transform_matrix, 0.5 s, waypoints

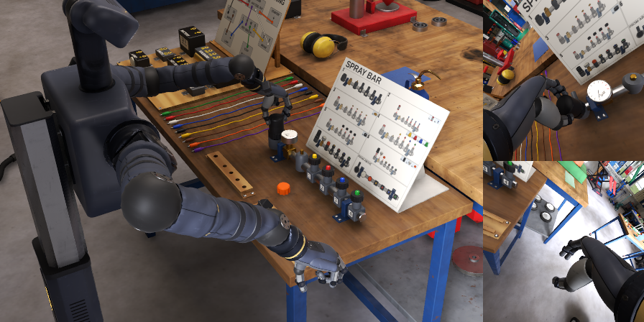R 338 -468 981, 1 1 -100, 98 -18 0, 48, tips 15 15 125, 24 78 125, 6 78 126, -10 40 66, -21 39 59. L 613 206 974, -1 1 -100, -100 -8 1, 39, tips 15 -20 124, 24 -74 125, 6 -73 125, -10 -40 61, -21 -40 55. Base. Camera -232 -1348 1985, 35 76 -55, 89 -45 -5
right matrix: 0.179 0.984 0.006 0.338 0.984 -0.179 0.006 -0.468 0.007 0.005 -1.000 0.981; gripper: 0.048; thumb: 0.015 0.015 0.125; index: 0.024 0.078 0.125; middle: 0.006 0.078 0.126; ring: -0.010 0.040 0.066; little: -0.021 0.039 0.059
left matrix: 0.079 -0.997 -0.008 0.613 -0.997 -0.079 0.009 0.206 -0.009 0.008 -1.000 0.974; gripper: 0.039; thumb: 0.015 -0.020 0.124; index: 0.024 -0.074 0.125; middle: 0.006 -0.073 0.125; ring: -0.010 -0.040 0.061; little: -0.021 -0.040 0.055
base: 0.000 0.000 0.000

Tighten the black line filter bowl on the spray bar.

right matrix: 0.179 0.984 0.006 0.337 0.984 -0.179 0.006 -0.467 0.007 0.005 -1.000 0.982; thumb: 0.015 0.016 0.125; index: 0.024 0.077 0.125
left matrix: -0.788 -0.615 -0.003 0.613 -0.615 0.788 0.004 0.206 0.000 0.005 -1.000 0.974; gripper: 0.024; thumb: 0.016 -0.037 0.121; index: 0.023 -0.065 0.123; middle: 0.006 -0.066 0.123; ring: -0.010 -0.041 0.058; little: -0.021 -0.041 0.052
